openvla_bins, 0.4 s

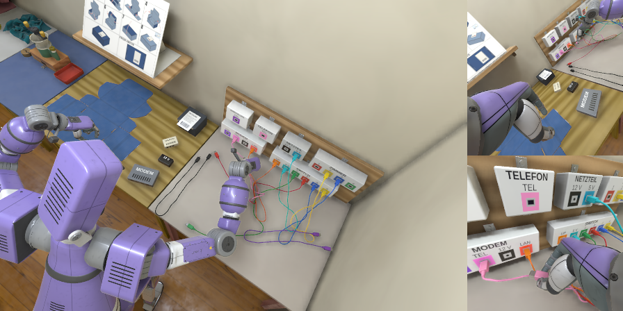R 63 34 1319, -28 4 96, 95 -15 28, 4, tips 16 33 124, 16 59 125, 7 45 63, -10 43 56. L -591 -72 1122, -10 50 86, -77 51 -38, 15, tips 15 -25 124, 15 -68 125, 6 -43 75, -10 -40 67. Base. Camera 1251, 10 -50 -86

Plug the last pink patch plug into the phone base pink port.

143 110 112 121 158 171 1 128 128 128 128 128 128 128 128 128 128 128 128 128 128 128 128 128 128 42 128 128 128 128 128 128 128 128 128 128 128 128 128 128 128
